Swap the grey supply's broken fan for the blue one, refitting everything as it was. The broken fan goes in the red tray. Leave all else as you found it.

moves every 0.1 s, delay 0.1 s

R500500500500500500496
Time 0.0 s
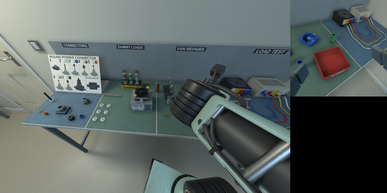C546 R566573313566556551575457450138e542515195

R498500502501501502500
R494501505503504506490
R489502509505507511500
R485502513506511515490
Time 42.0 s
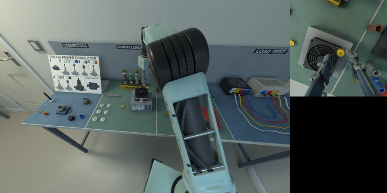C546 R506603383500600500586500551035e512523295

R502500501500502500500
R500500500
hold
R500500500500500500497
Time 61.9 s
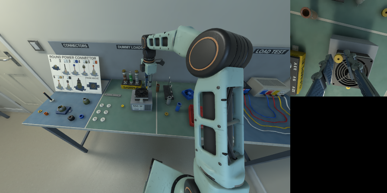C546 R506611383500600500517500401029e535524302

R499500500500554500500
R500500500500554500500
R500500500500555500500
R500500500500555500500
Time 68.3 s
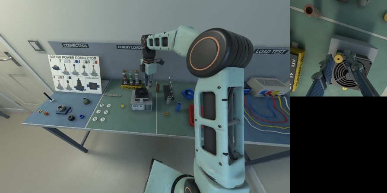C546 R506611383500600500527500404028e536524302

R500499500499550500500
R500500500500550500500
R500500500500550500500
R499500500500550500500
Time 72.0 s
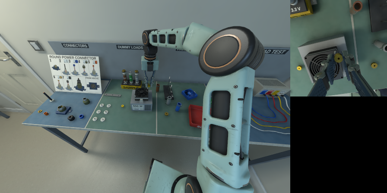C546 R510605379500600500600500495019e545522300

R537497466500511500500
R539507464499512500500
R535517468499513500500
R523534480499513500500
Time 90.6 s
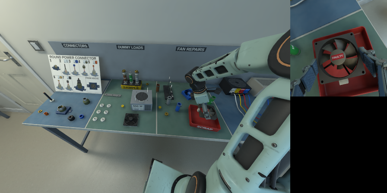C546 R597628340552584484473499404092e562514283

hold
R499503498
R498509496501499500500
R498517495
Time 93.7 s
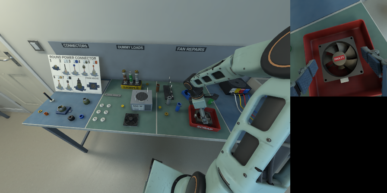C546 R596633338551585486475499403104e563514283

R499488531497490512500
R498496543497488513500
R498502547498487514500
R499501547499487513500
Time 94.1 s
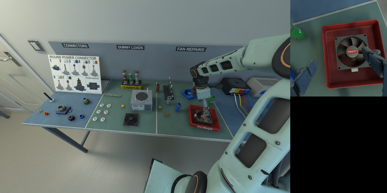C546 R596629353536593490492492401107e570519287

R499501547500486513500
R497501549500486513504
R498501549501486513500
R498501547502486512504
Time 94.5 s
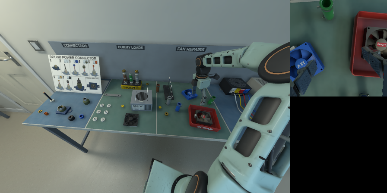C546 R595629374519598494513491401111e579532297

R499500545503486512500
R499501542503488511500
R499504529503492507500
R499506517502495504500
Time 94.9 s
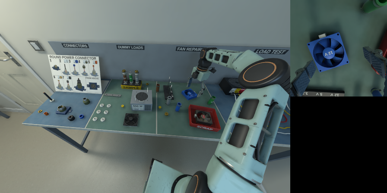C546 R595629392502600499533498406112e583547308

R500503506
hold
hold
hold
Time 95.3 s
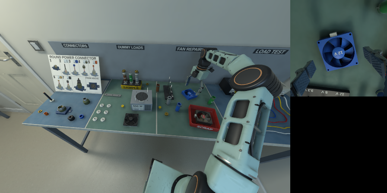C546 R595631395500600500536500407112e584549309

hold
hold
R500504501
R499508501500500500496
R499516501
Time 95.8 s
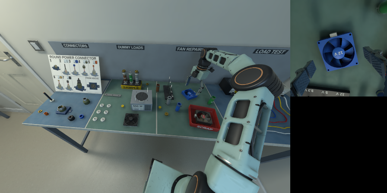C546 R595632395500600500535500406112e584549309

R499521500500500500495
R499522500
R500518500e506508501
R500514500
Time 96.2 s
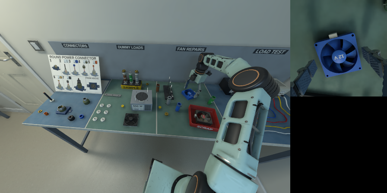C546 R595641395500600500535500406107e585552310

R500511500
hold
R500501500
R500500500501500500475
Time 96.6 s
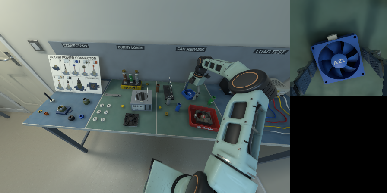C546 R595644395500600500535500406107e586554310

hold
hold
hold
hold
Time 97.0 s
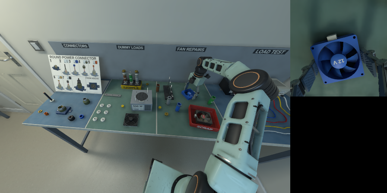C546 R595644395500600501535501406092e586553310

hold
hold
hold
R500493500
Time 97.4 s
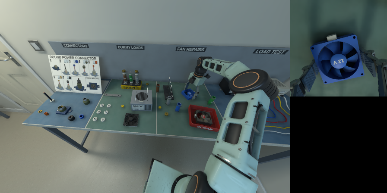C546 R595644395500600501535501406092e586553310

R500485500500502500500
R500471500500507500500
R500460500500513500500
R499450500499518500500
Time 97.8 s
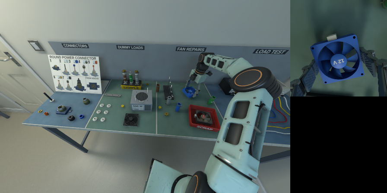C546 R595633395500600501525501403092e584549309

R497447499499522500500
R489448497500526500500
R478453494500528500500
R464465491500529500500
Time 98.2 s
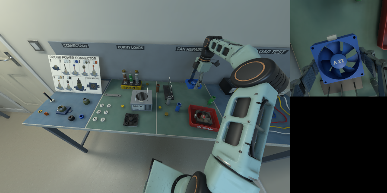C546 R590611394500600501488501401092e577540307

R454480489499528500500
R448491487499526500500
R446498487499524501500
R445501487500523501500
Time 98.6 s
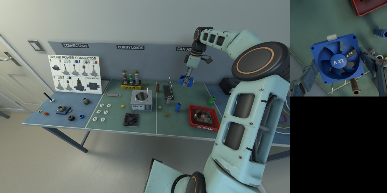C546 R568605389501600500450501413092e568529302

R445500487500523501500
R446500486500523500500e480488493
R447500487500523500500e480490494
R446500487499523501500
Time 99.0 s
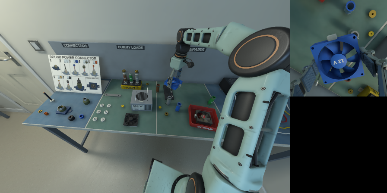C546 R545606384501600501424502435092e558523298

R445500487500523501500
R446501487500523501500
R445500486500524501500
R445500487500524500500
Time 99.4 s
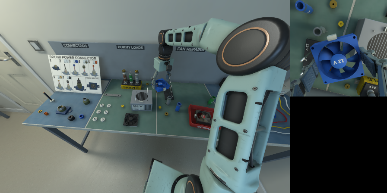C546 R521606379501600501406501465092e547519296

R446500487500523500500
R450500487500521500500
R456500489500519501500
R468502492500514501500
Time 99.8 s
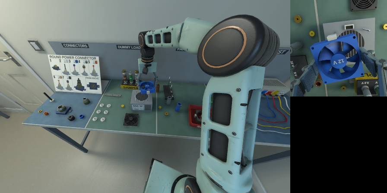C546 R499606374501600501400501497092e537519296

R483504496499507501500
R493503498500503501500
hold
R500499500500500500500
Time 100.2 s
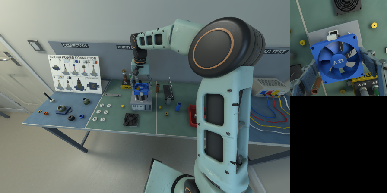C546 R495607373501600501400500504092e535519297

hold
hold
hold
R501501500
R502503500
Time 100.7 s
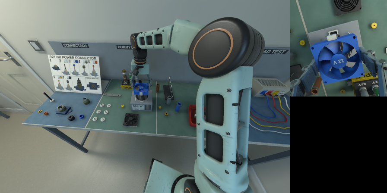C546 R495607373501600500400501504092e535520297

R502504501500501500500
R501505501
R501505500
R501505500
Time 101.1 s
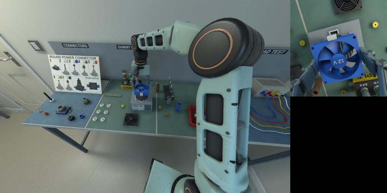C546 R495609373501600500400501504092e535520297

R500505500499500500500
R500506500
R500507500
R501506500500500500500
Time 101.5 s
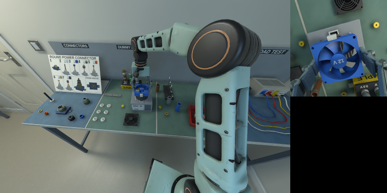C546 R495611373501600499400501504092e535521298

R501505500
R501505501
R501505501
R501506501
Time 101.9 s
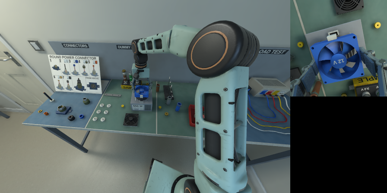C546 R495614373501600499400501504092e535521299

R501506500
R501505500
R501505500
R501505501
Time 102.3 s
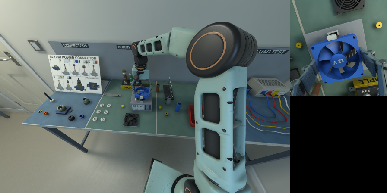C546 R495616373501600500400501504092e535521299

R501506501
R501505500
R501505500
R501505501
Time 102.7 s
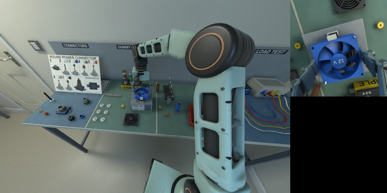C546 R495618373501600500400501504092e535522300

R501506501
R501506501
R501505500
R501505500
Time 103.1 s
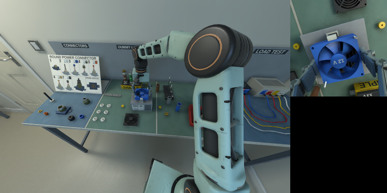C546 R495621373501600500400501504092e535523301

R501505501
R501505501
hold
hold
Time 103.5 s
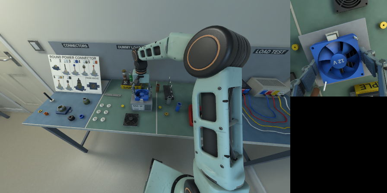C546 R495622373501600499400501504092e535523301

R500500500
hold
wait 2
R500500500500500500514
hold
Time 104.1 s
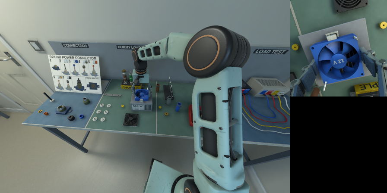C546 R495622373501600499400501504092e534523301

hold
R500500500
hold
hold
R500495500
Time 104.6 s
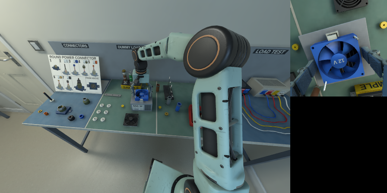C546 R495622373501600499400501504106e534523301

R501488500
R501478500501496500500
R500472500502490500500
R498468497504477499500
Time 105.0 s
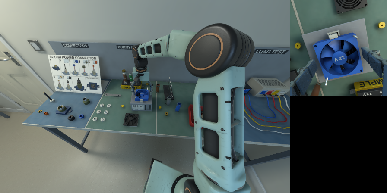C546 R495616373501600501400501500106e535520298

R496471492506464498503
R491479482507457497500
R487490473508455496500
R484497466508454494500
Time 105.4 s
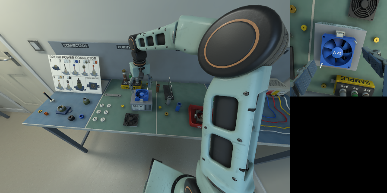C546 R492605366502599512419508442109e537513287

R483499464508455492500
R483500464507456491500
R483501464507456490500
R484502465507456488500
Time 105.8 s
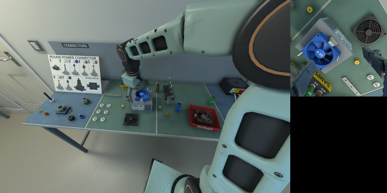C546 R485605353502597523467523409109e537506272

R486504468507457487500
R488509473506458486500
R490514478506459484503
R491520483506459483500
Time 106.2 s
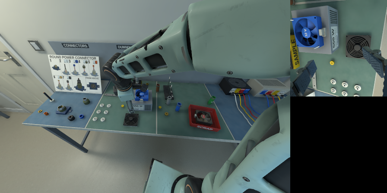C546 R479608340503594535533532411109e535504262

R493526487507459482500
R497531493507459481500
R498534497506461480500e496507526
R499535499506465480500
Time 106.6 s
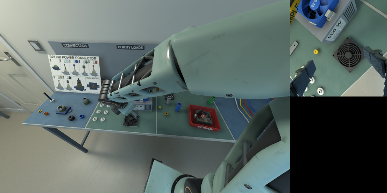C546 R477620335504588546586521453112e533505268

R499532500505469482500
R500524500504479487500
R501516501502489493500
R500508500
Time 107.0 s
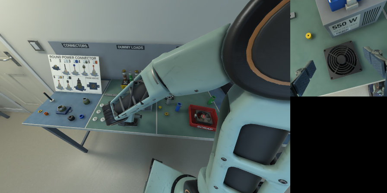C546 R476632335505584553600500490112e529509278

hold
hold
hold
R500505501
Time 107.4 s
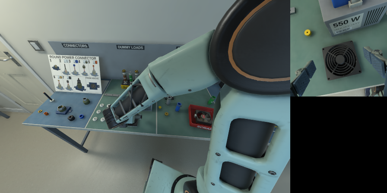C546 R476633335505584554600499492112e529509278

R500510501500500500495
R500518500
R500522499501500501494
R501520500
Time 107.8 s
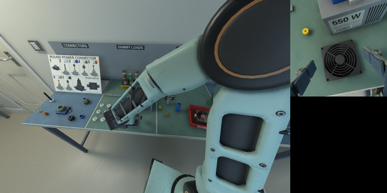C546 R476639335505584554600499492106e526512284

R500514500
R500507500
hold
hold
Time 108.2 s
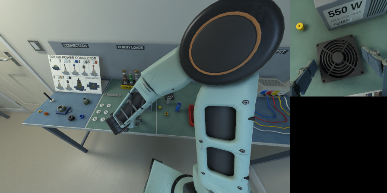C546 R476644335504584554600500492106e525514287

R500499500500500500479
R500500500
hold
hold
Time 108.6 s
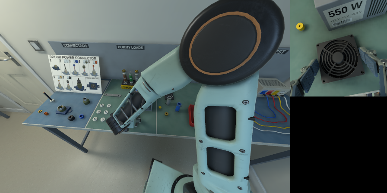C546 R476644335504584554600500492092e525514287

hold
hold
hold
R500500500499500500490
hold
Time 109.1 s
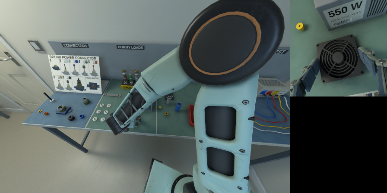C546 R476644335504584554600500492092e525514287

hold
hold
hold
Re502502505
Re506505510
